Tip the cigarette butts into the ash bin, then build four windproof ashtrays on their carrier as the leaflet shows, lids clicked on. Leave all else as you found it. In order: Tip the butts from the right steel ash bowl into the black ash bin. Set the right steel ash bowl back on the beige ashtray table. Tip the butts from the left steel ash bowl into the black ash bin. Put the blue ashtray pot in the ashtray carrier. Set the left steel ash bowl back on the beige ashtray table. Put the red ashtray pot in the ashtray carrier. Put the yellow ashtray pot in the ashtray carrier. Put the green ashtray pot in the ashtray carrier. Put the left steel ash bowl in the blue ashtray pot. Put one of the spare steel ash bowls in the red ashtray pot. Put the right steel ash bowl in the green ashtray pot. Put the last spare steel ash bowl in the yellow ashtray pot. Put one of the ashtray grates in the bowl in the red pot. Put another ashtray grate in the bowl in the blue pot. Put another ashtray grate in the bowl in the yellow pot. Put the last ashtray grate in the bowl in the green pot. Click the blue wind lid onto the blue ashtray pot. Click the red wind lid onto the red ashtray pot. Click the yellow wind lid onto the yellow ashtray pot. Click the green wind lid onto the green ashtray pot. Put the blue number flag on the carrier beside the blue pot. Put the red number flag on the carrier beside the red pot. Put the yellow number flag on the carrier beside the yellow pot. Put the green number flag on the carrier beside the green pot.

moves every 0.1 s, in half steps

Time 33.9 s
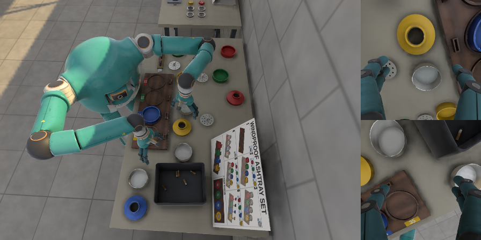C562 R462722329516598491450500414122t500430645i512569647m488569647e385647305 L503723381497600495411500545122t500570645i512431646m488431647e529679452

R558516578507502511500 L640494489494464501500e500486543
R574522598507504513500 L638494488494462501500e499492524
R581526608509506515500 L639496491496462499500
R576526607509504515500e612528574 L631498490496464499500
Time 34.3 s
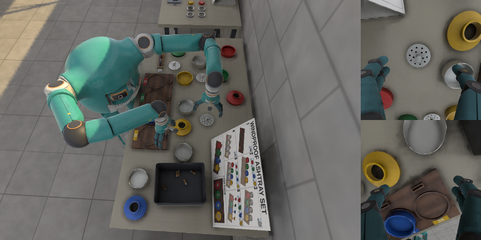C562 R478727351505600497447500415122t500430645i512569647m488569647e408651315 L534722379497600491402499518122t500570645i512431646m488431647e529678458

R562518586507502511500e587520567 L604496490494472498500
R543512561505502506500 L572498492497480498500
R523506533503502502500 L538498494498490499500
L511498496498496499500
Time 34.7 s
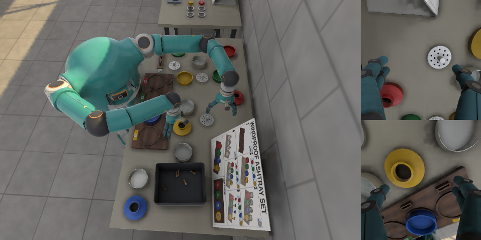C562 R486730362500600499446499416122t500430645i512569647m488569647e422655327 L547721378498599488400499505122t500570645i512431646m488431647e530678456

hold
hold
B499500501
B497503508
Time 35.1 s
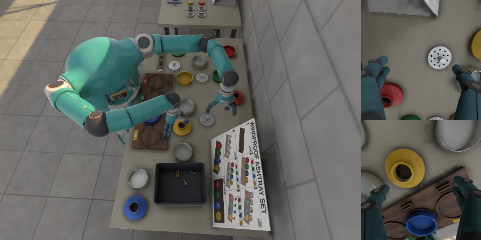C562 R486730363500600500446500416122t500430645i512569647m488569647e422655327 L547721378499599488400500505122t500570645i512431646m488431647e529678457

R500500500 B493508521
B487513535
B481517548
B477521558
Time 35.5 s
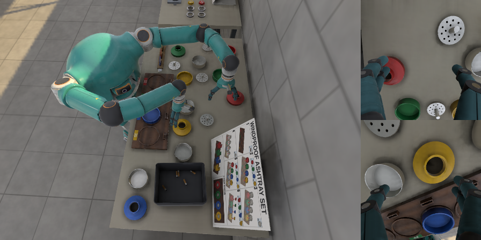C562 R494730383500600500457500410122t500430645i512569647m488569647e432655338 L553721406501599488400500493122t500570645i512431646m488431647e526678477

B475523565
B473525570
B472525571
R499500502500500500500 B473524569
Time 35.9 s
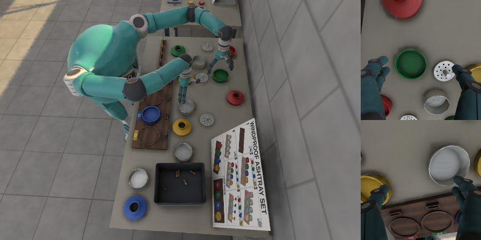C562 R501730423500600500477500403122t500430645i512569647m488569647e450655365 L553721458503599488404500471122t500570645i512431646m488431647e513678521

B475522564
R500500497 B479519556
B483515545
B488511532
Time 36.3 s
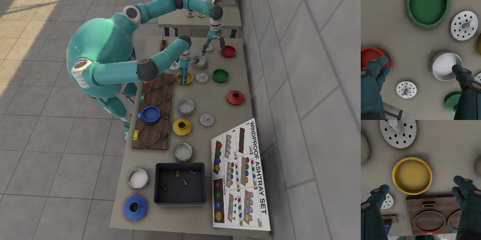C562 R500730452500600499493499400122t500430645i512569647m488569647e460655389 L546721495505599488410500457122t500570645i512431646m488431647e495678553

B494507518
hold
hold
hold
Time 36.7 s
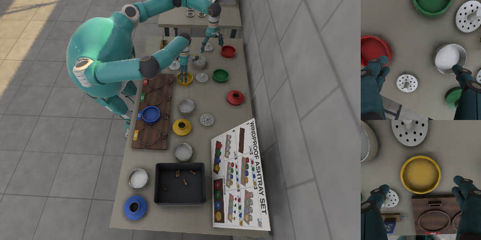C562 R500730455500600500494500400122t500430645i512569647m488569647e462655393 L546721499505599489411500455122t500570645i512431646m488431647e491678559

hold
hold
hold
hold
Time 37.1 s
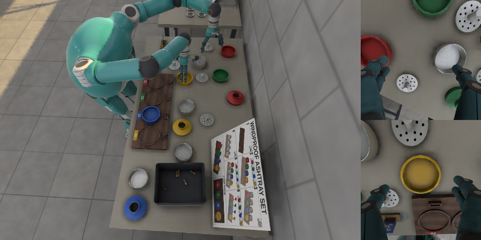C562 R500730455500600500495500400122t500430645i512569647m488569647e462655393 L545721499505599489411500455122t500570645i512431646m488431647e491678559

R504500498 L520506510500496500500
R505498496 L541512522500494500500
R504500498 L568518533500490500500
R503500500 L588522540501486498500
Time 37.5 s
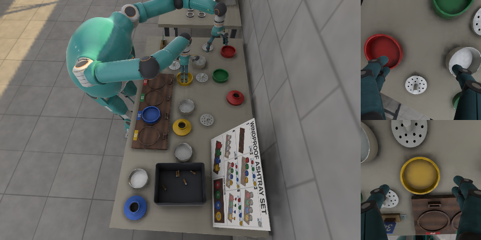C562 R501730455500600500494500400122t500430645i512569647m488569647e462655393 L557724505506599489414499449122t500570645i512431646m488431647e493679556

L594524545501486498500
L590524544501486498500
L573520536501488498500
L555514527501492498500
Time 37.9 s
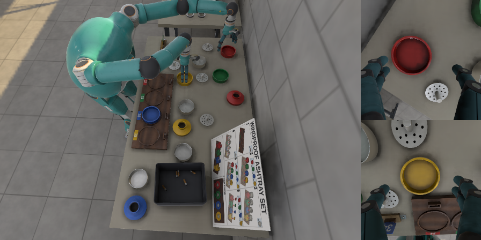C562 R501730455500600500495500400122t500430645i512569647m488569647e462655393 L574729513506599490419499441122t500570645i512431646m488431647e499680542

L533506516
L514502505501498498500
hold
L500500500
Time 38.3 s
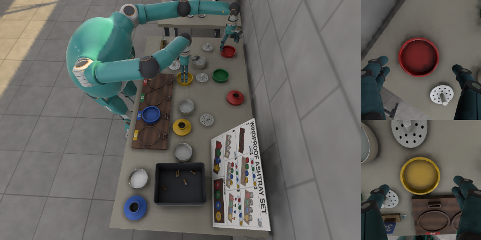C562 R501729455500600500495500400122t500430645i512569647m488569647e462655393 L577730515507599490420500440122t500570645i512431646m488431647e500679536

R500502500 L500502500t500497500i500503500m500502500
R499516502 L504522501t500489500i500512500m500511500
R500534503t500504500i500498500m500498500 L508548499t500488500i500513500m500512500
R500544503t500512500i500490500m500490500 L508558499t500490500i500512500m500511500
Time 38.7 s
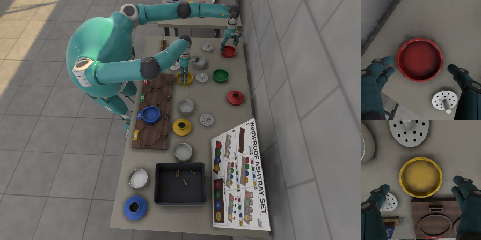C562 R501734455500600500495500400119t500432645i512568647m488568647e462657394 L578737514507599490420500440100t500559645i512442646m488441647e501682535

R500546503t500513500i500489500m500489500 L506552499t500494500i500513500m500511499
R499542502i500490500m500489500 L500532500t500496500i500512500m500511500
R500534500t500505500i500490500m500489500 L497518500t500503501i500502501m500501500
R500522500t500504500i500489500m500489500 Lt500496502i500505501m500501501
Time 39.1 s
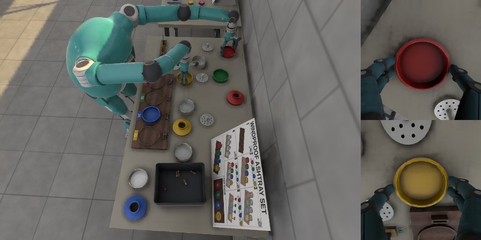C562 R500742456500600500495500400099t500441645i512558647m488557647e464662394 L579741515507599490420500440099t500562645i512446646m488446646e501685534

Rt500499501i500498500m500498500 Lt500493502i500505501m500501501
R500504500t500508503i500496501m500495501 Lt500487501i500510500m500509500
Rt500516503i500491502m500491502 Lt500487501m500510500
Ri500490501m500490501 Lt500487501i500511500m500510500
Rt500519500i500485500m500485500 Lt500486501i500512500m500510500
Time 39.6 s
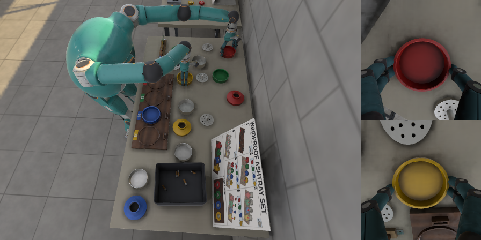C562 R500743456500600500495500400096t500442646i512556647m488555647e464663394 L579742515507599490420500440097t500560645i512446646m488446646e501685534

Lt500485501i500512501m500511501
Lt500484501i500513501
Lt500483502i500514501m500512501
R501486496500502500500 L495484496500502500500
R501464488502504501500 L485462491500506500500t500481501i500516500m500514500
R500448470500508500500e486464472 L463456479500512500500
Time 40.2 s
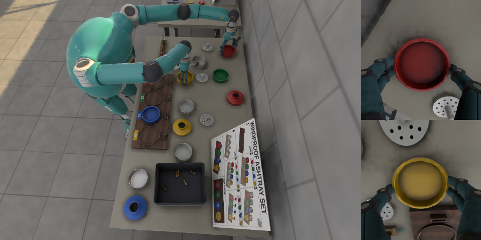C562 R501740455500600500493500400096t500441646i512555647m488555646e463661393 L577738514507599490419500442097t500560646i512446646m488446647e500684537

R501446450500510500500e484462462 L440466469500520500500
R502450438500514500500e480466451 L425474462500526500500
R504448422500518500500e474468439 L408476452499532502500
R502448413499520502500 L393480445499536502500
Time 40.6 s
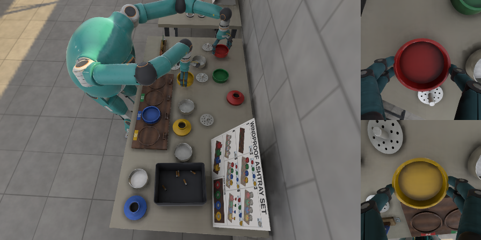C562 R501728441500600500482500402096t500441646i512555647m488555646e458653382 L561732505505599490409501459096t500560646i512446646m488447647e495683552

R501456427500516500500 L388478442499538502500
R500474452500512500500 L388484442499538502500
R501486476 L388484442499538502500
L388486442498538503500
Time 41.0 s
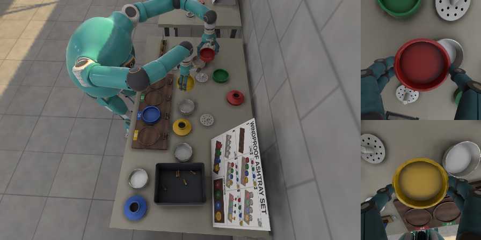C562 R501721429500600500473500404096t500441646i512555647m488555646e454650373 L536728493503599489401502486096t500560646i512446646m488447647e491681560

L387490440498540503500
R500500500 L387492440500540503500
L387494440500540503500
L388496439499538502500
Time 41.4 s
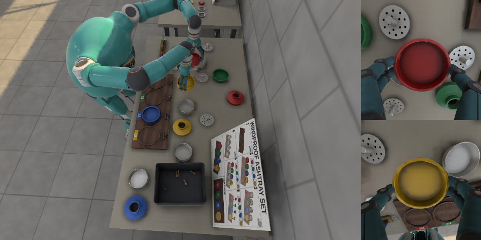C562 R501721429500600500474500404096t500441646i512555647m488555646e454650373 L511727480499599489401501516096t500560646i512446646m488447647e492682558

L388500439499538502500
L387504440499538502500
L387506440500538503500
L388506442500538503500e528512421
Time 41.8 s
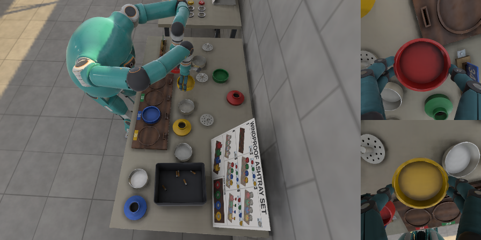C562 R502721429500600500474500404096t500441646i512555647m488555646e454650373 L486727467496599490410501544096t500560646i512446646m488447647e497685546

L390506443499538502500
L398506446499536502500
L419504458499528502500
L445504470499518502500
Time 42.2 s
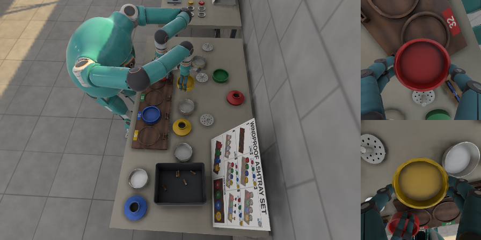C562 R501721429500600500474500404096t500441646i512555647m488555646e454650373 L464729456493599491424500565096t500560646i512446646m488447647e502688526

L473502486499510502500
L492500497
hold
hold
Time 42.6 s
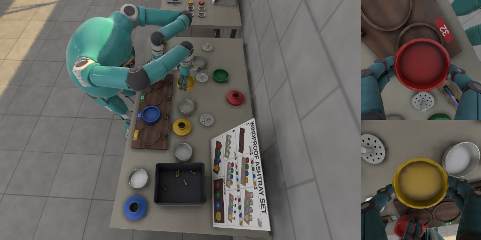C562 R502721429500600500474500404096t500441646i512555647m488555646e454650373 L461729454492599491427500569096t500560646i512446646m488447647e502688523

L491508485
L482516471
L480518470501500498500
L486518479
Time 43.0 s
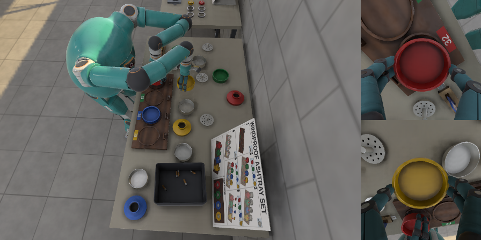C562 R501721429500600500474500404096t500441646i512555647m488555646e454650373 L457732449493599492427500569096t500560646i512446646m488447647e502690516

L491518488
L498518496500500500500
L500516500
L500514500
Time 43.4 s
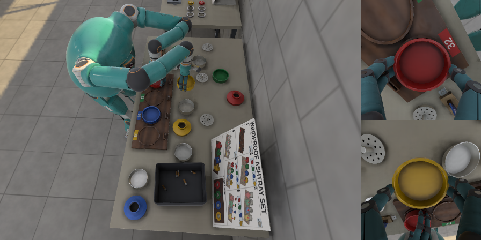C562 R502721429500600500474500404096t500441646i512555647m488555646e454650373 L457736448493599492427500568096t500560646i512446646m488447647e501693514

L500514500
L499512502
hold
hold
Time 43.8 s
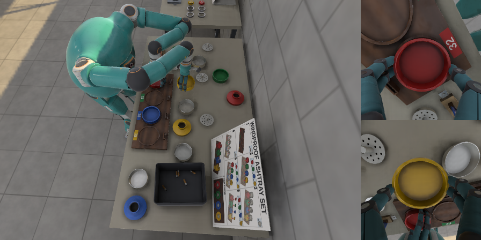C562 R502721429500600500474500404096t500441646i512555647m488555646e454650373 L457738448493599492427500569096t500560646i512446646m488446646e501694515

R480502477500504500500 Lt500485501i500513500m500511500
R460504451500506500500t500517501e465486447 L500500500t500495501i500504501m500504501
R439508422502510501500e446484426 L500500500t500501500i500499500m500499500
R422508404502512501500 Lt500502500i500498500m500498500
